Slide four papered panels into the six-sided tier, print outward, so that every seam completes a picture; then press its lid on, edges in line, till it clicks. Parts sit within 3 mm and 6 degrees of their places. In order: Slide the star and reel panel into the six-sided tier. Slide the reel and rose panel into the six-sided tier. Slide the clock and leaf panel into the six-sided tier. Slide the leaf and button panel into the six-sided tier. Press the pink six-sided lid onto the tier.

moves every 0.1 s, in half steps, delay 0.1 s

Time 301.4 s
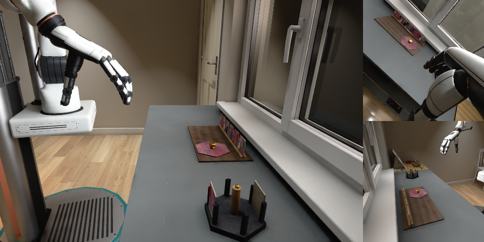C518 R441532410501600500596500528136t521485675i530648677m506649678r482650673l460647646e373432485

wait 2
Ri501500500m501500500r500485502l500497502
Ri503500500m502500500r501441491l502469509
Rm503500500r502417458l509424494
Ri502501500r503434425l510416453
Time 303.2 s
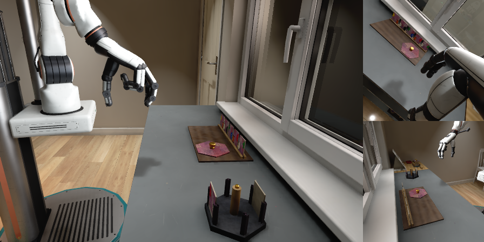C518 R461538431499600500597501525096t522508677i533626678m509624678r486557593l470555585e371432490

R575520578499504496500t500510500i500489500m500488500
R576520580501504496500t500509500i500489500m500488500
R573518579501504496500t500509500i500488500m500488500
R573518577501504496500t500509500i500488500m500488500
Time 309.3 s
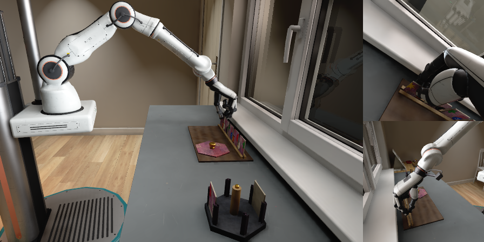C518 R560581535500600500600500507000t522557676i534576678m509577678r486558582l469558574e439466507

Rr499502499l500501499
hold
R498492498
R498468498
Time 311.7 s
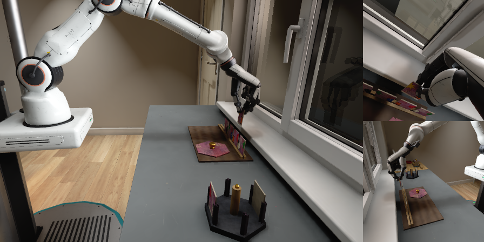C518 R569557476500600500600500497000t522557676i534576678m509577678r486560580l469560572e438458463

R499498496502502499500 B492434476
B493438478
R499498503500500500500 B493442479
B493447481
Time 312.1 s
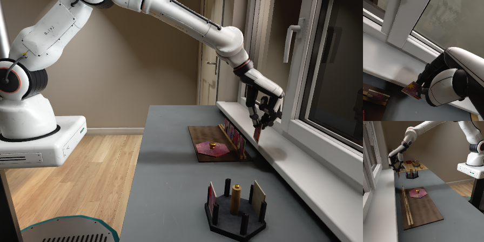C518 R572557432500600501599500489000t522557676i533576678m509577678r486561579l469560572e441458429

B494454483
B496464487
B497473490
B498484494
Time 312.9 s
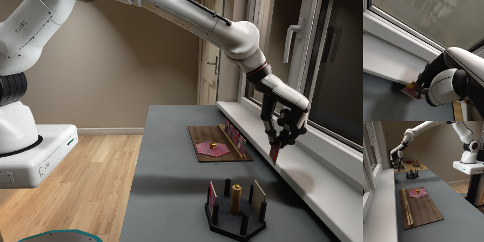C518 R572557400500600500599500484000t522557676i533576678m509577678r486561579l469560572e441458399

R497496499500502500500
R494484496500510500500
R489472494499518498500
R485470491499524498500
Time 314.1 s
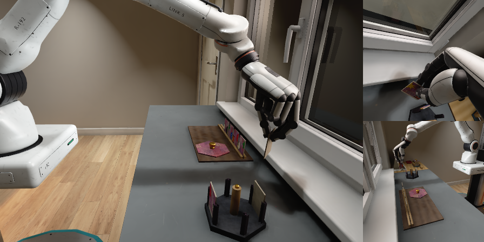C518 R564550395502600500577498436000t522557676i533576678m509577678r486561579l469560572e436454404

R480498489496534502500
R480500489498536501500
R482498489498536501500
R480500489496536502500
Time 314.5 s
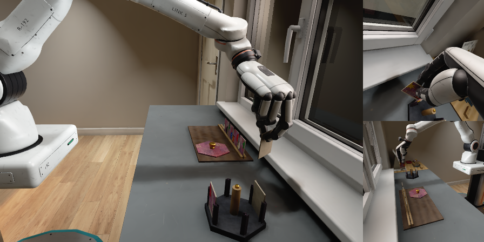C518 R560549393503600498558497418000t522557676i533576678m509577678r486561579l469560572e437455406

R480498489496536502500
R480500489498536501500
R482500489498536501500
R482502489499534503500
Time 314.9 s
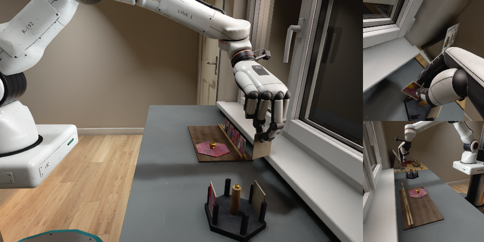C518 R557549391503600496533496406000t522557676i533576678m509577678r486561579l469560572e440458408

R480502489499534503500
R479502488499536503500
R482502489498536501500
R482502489496534502500
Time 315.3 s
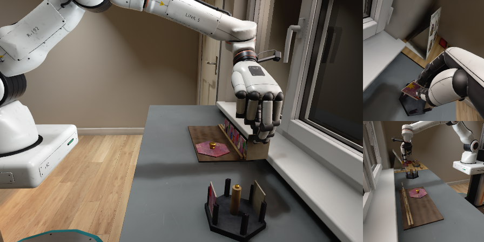C518 R553550388501600495508495400000t522557676i533576678m509577678r486561579l469560572e444463409

R482502489497534503500
R482504490499534503500
R482506489499532503500
R482508489499532503500
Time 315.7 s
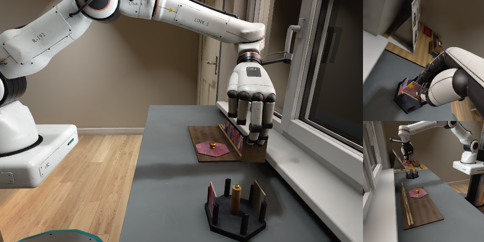C518 R549550386499600494482494402000t522557676i533576678m509577678r486561579l469560572e449469409

R482512489501532502500
R484520490499528503500
R488524492499520503500
R492516497500510500500
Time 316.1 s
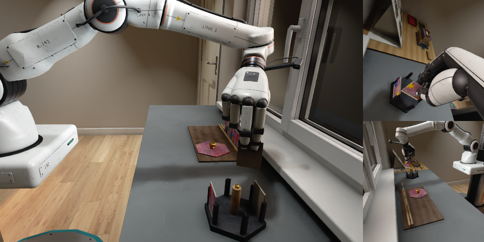C518 R546554384497600493461493408000t522557676i533576678m509577678r486561579l469560572e454476409

R495504498500504500500
hold
hold
hold
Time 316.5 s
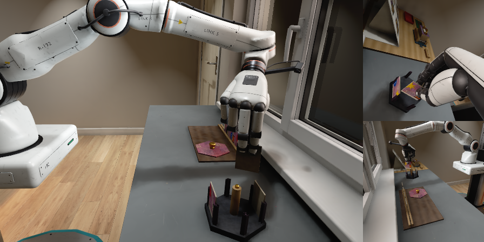C518 R546555384497600493458493409000t522557676i533576678m509577678r486561579l469560572e455478408

hold
R492508506501504502500
R486520513502506504500
R490528511502504504500
R495528504
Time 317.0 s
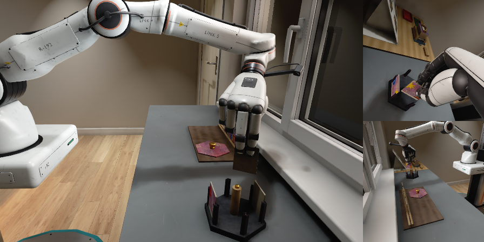C518 R544557385495600494456493410000t522557676i533576678m509577678r486561579l469560572e456479409

R497526499
R497524499
R497514499
hold
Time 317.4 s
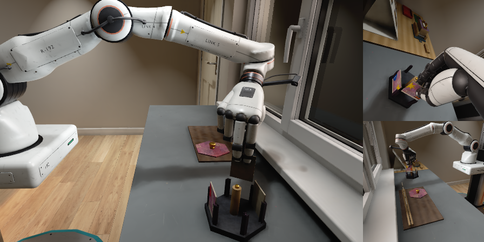C518 R544564386494600494456492411000t522557676i533576678m509577678r486561579l469560572e457482409

hold
hold
R499512498
R499528498
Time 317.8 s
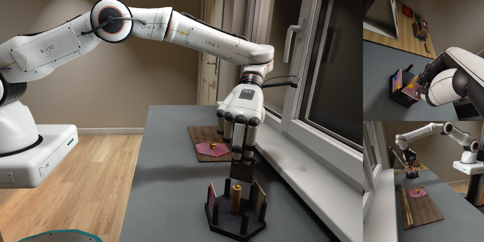C518 R544564386494600495456493411000t522557676i533576678m509577678r486561579l469560572e457482409

R499542498
R499550498t503512496i499494498m499493497
R497552499
R498544501501500497500
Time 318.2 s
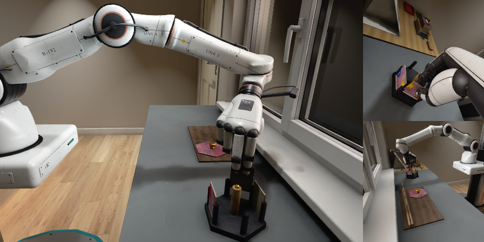C518 R544573386494600495456492411000t522557676i534576678m509577678r486561579l469560572e459485409

R498524501
R497506499
hold
hold
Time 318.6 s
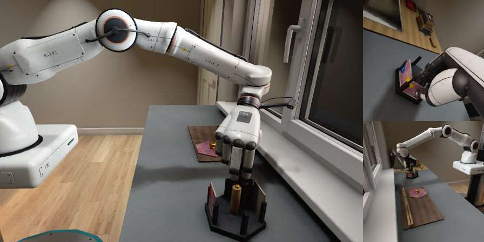C518 R544580386495600495456493411000t522557676i534576678m509577678r486561579l469560572e459487409

Rt502509497i499495498m500495497
Rt501503499i500498499m500498499
Rt500499500i500501500m500501500
Rt500499500i500502500m500501500
Rt500498500i500502500m500502500
Rt500498500i500502500m500502500
Rt500495500i500505500m500505500r500499502l500499502
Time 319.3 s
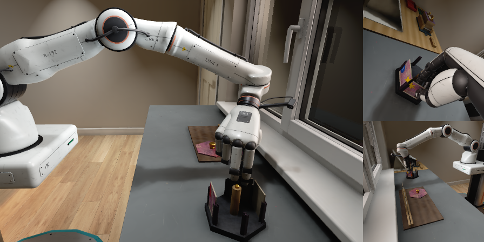C518 R544580386495600495456493411003t522554677i534579678m509579678r486561579l469560572e459487409

Rm500504500r500496505
Rr500498508l501497507
Rr500499505l502496506
R498494501t500498500i499502500m500502500r500500503l501498507
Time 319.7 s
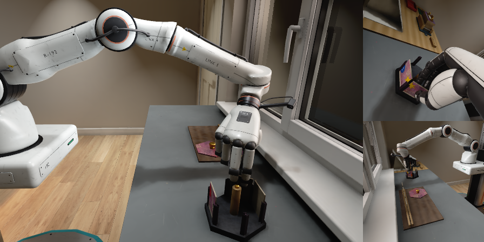C518 R544580386495600495456493411012t522550677i534583678m509583678r486558585l469558576e459487409

R498468501500498500500t500493500i499507500m500507500r500500503l501500505
R500444504500496500500i500506500r500500503
R503440521500486500500r500500503l501500502
R507454539500474500500r500500503
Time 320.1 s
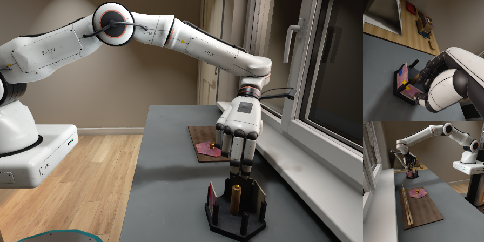C518 R544572387495600495458493410025t522544677i534590678m509590678r486558590l470556583e458484409

R507468549500468500500r500500503l500500501
R508480551502468499500r500499502
R508488551502466499500
R508490551502466499500
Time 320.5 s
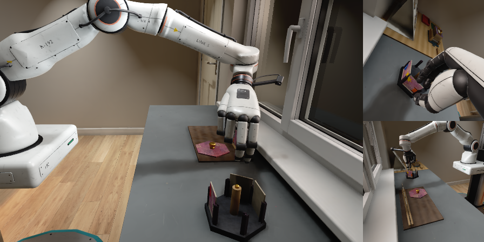C518 R546566398497600495481494402026t522543677i534590678m509590678r486557593l470556585e453476414

R509492553501466497500
R509494553501464497500
R509496553502464499500
R509498553502464499500
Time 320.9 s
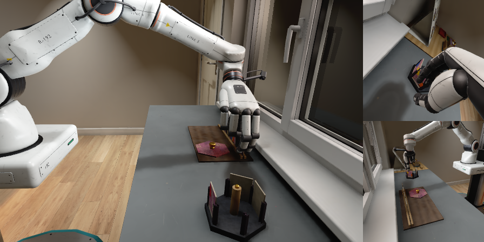C518 R549565410498600494508494401026t522543677i534590678m509590678r486557594l470556585e448470419

R511498552504464498500
R509498553504464498500
R509496553502464499500
R510496555502464499500
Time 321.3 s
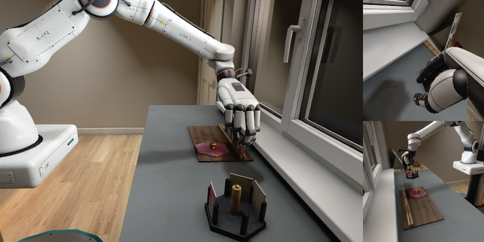C518 R551565420500600495532496405026t522543677i534590678m509590678r486557594l470556585e444466422

R510496555504464498500
R511498552504464498500
R511498552504464498500
R509498553504464498500
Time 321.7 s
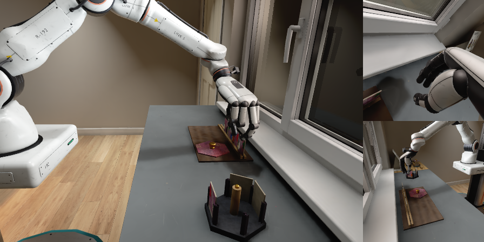C518 R554565433501600496557496418026t522543677i534590678m509590678r486557594l470556585e441463424

R509496553502464499500
R511496552502462499500
R511498552504462500500
R511498552504464500500
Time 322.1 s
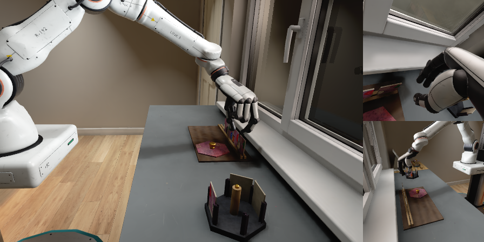C518 R556565446501600497580497440026t522543677i534590678m509590678r486557594l470556585e439462426

R511498552504464498500
R510498550502464499500
R510500550503464501500
R512502550504466500500
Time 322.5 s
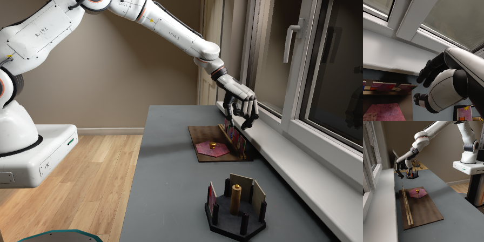C518 R559565458501600498593498464026t522543677i534590678m509590678r486557594l470556585e438462427

R512504550504466500500
R512504550504466498500
R511508548502468499500
R508516547503468501500
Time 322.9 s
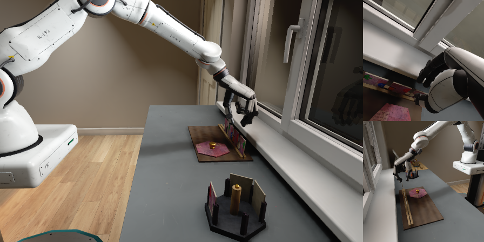C518 R561566470501600499599499489026t522543677i534590678m509590678r486557594l470556585e440464428

R508528536503474501500
R506536524504482500500
R503526512504490498500
R501508502
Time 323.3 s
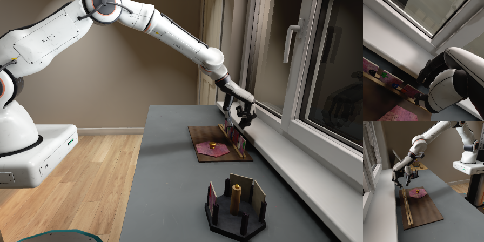C518 R563573478500600499600500507026t522543677i534590678m509590678r486557594l470556585e443469430

R498498496502500499500
R498498496
hold
R499500498
R503512497
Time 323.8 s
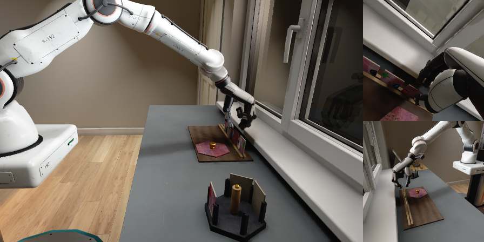C518 R563573478500600500600500507026t522543677i534590678m509590678r486557594l470556585e443469430

R507528492500502500500t500503500i500497500m500497500
R506534493i500498499m500498499
R501530497t500507498i499497499m500497499r500501498l501500498
R497516499t500501500i500499500m500499500r500501500l501500500
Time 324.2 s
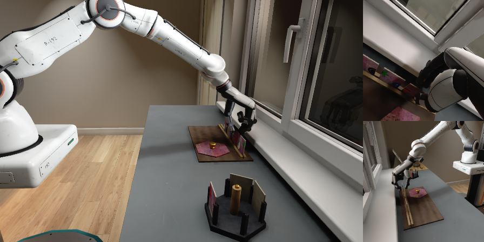C518 R564579477500600500600500506021t522545677i534588678m509588678r486557594l470556585e446472430

Rt500504499i500498500m500498500r500500499l500500499
Rt500507498i500496499m500496499r500500496l500500497
R499496498t500501501i500497501m500497501r500500501l500500501
Rt500500502i500498501m500497501
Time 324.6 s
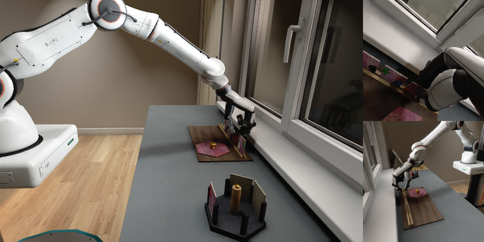C518 R564581477500600500600500506013t522551675i534585677m509585677r486557591l470556583e446473431

Ri500497501m500496501
Rt500504500i500494500m500494500
Rt500506500i500494500m500494500
Rt500506500i500494500m500494500
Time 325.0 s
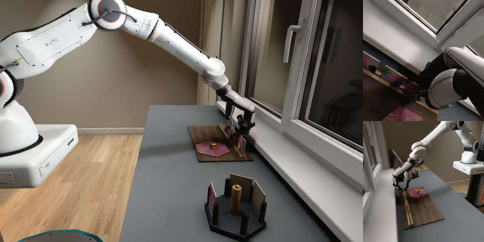C518 R564581477500600500600500506007t522552677i534581678m509580678r486557594l470556585e446473431

Rt500505500i500495500m500495500
Rt500503499i499498499m500498499l500500499
Rt501509496i499497498m500497497r500500497l500500497
Rt501513495i499495497m499495496r500500496l501501496
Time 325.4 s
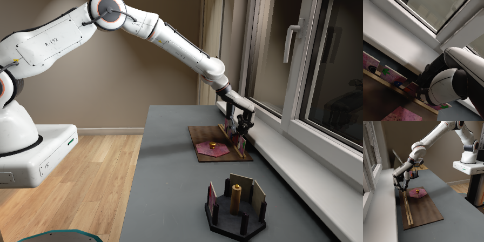C518 R564581477500600500600500506000t522555678i534576679m509576679r486557594l470556585e446473431

Rr500500496l501501496
Rt501512496i499494498m499494497r500500496l501501496
Rr500500496l501501497
Ri498494498r500501496l501501497
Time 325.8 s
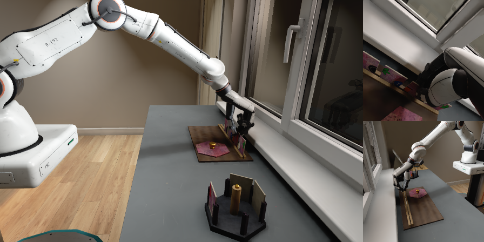C518 R564581477500600500600500506000t522556676i534576678m509576678r486557589l470557580e446473431

R498496496r500501496l500501497
hold
Rr499501496l500501497
hold
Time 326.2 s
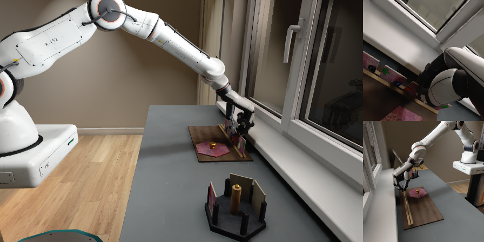C518 R564581477500600500600500506000t521556676i533576678m509576678r486558584l470558576e446473430

Rr499501497l500501497
R499482498
R499452498r500502499
R499424498
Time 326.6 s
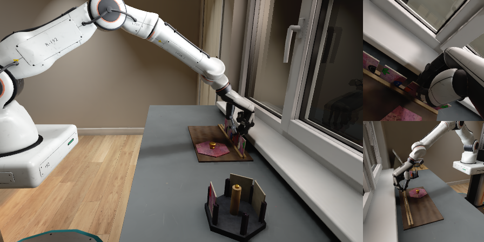C518 R564580477500600500600500506000t521556676i533576678m509576678r486559580l469559572e446473430

R499412498
R495414489501502502500
R488418473501506502500
R479430448500510500500
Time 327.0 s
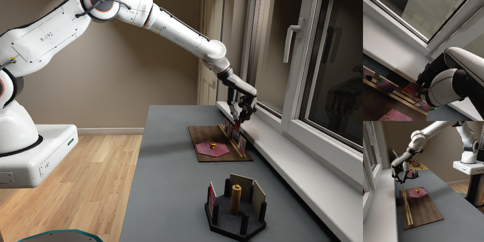C518 R564563476501600500600499506000t521556676i533576678m509576678r486560580l469559572e442466428

R468452425499514498500
R463472409499518498500
R460486402500522500500
R458494398500524500500
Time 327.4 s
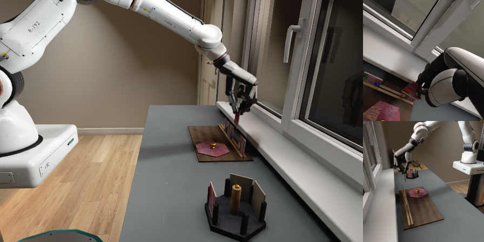C518 R559552462502600501600498496000t521556676i533576678m509576678r486560580l469559572e433455421

R457498396497526499500
R457498396497528499500
R457500396498530501500
R457500396498532501500
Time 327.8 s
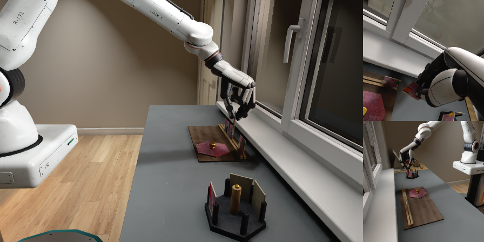C518 R550551440504600500597496476000t521556676i533576678m509576678r486560580l469559572e424446414

R458500398496534500500
R459500400496536500500
R460502402497538499500
R461502404497538499500
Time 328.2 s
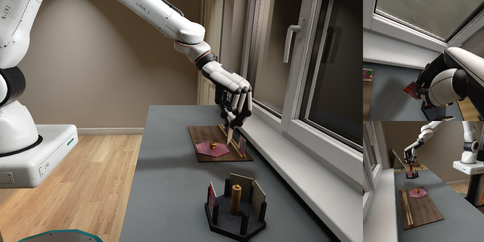C518 R541551418505600499588495453000t521556676i533576678m508576678r486560580l469559572e417441408

R463502409496538500500
R465504413496538502500
R465508417496536502500
R470516428496532500500
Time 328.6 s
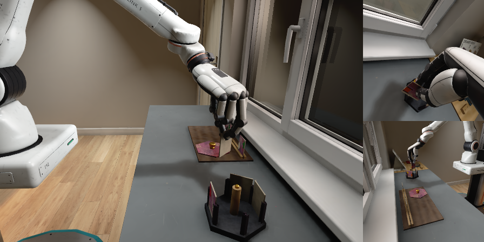C518 R533552398506600497571494430000t521556676i533576678m508576678r486560580l469559572e413440405

R476526443496526500500
R483528462496518502500
R493514484498508501500
R498502496
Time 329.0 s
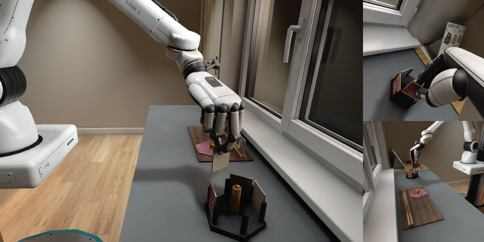C518 R528557385505600495557493418000t521556676i533576678m508576678r486560580l469559572e415440403

hold
hold
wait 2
R497500499
hold
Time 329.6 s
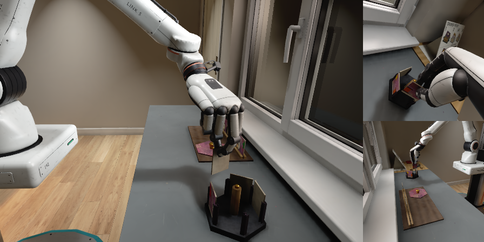C518 R528557385505600494556493417000t521556676i533576678m508576678r486560580l469559572e416440403

hold
hold
R498514495
R500528491502500499500
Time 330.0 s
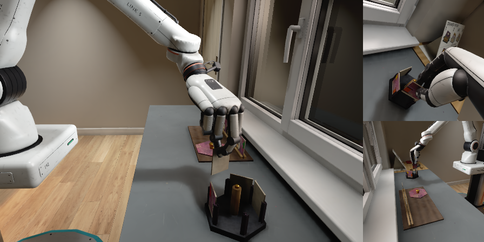C518 R528557385505600494556492418000t521556676i533576678m508576678r486560580l469559572e416441403

R499532492
R498526496
R498516501
R498504501
